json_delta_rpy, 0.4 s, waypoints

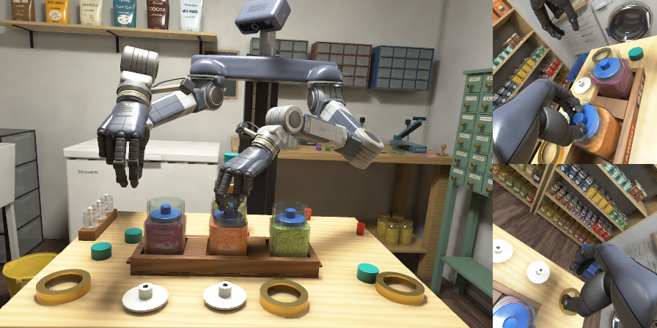R 664 -301 1035, 0 0 -100, 100 0 0, 43, tips 15 18 124, 24 76 125, 6 76 125, -10 40 66, -22 39 60. L 581 -120 956, 8 -15 -99, -71 69 -16, 15, tips 15 -30 124, 24 -61 125, 6 -59 125, -10 -43 56, -22 -42 51. Base. Camera 1277 -132 1187, -98 6 -19, 5 100 5

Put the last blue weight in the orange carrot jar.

{"right": {"position": {"x": 32.6, "y": 18.5, "z": -27.8}, "thumb": {"thumb_x": 0.1, "thumb_y": -0.1, "thumb_z": 0.0}, "index": {"index_x": 0.0, "index_y": 0.1, "index_z": 0.0}, "middle": {"middle_x": 0.0, "middle_y": 0.1, "middle_z": 0.0}, "little": {"little_x": 0.1, "little_y": 0.0, "little_z": 0.1}}, "left": {"position": {"x": -0.1, "y": 0.1, "z": 6.0}, "grip": 0.26, "thumb": {"thumb_x": -0.1, "thumb_y": 3.2, "thumb_z": 0.1}, "index": {"index_x": 0.1, "index_y": -4.9, "index_z": 0.1}, "middle": {"middle_x": 0.0, "middle_y": -6.3, "middle_z": 0.2}, "ring": {"ring_x": 0.1, "ring_y": 0.4, "ring_z": 0.0}, "little": {"little_x": 0.5, "little_y": 0.4, "little_z": 0.3}}}
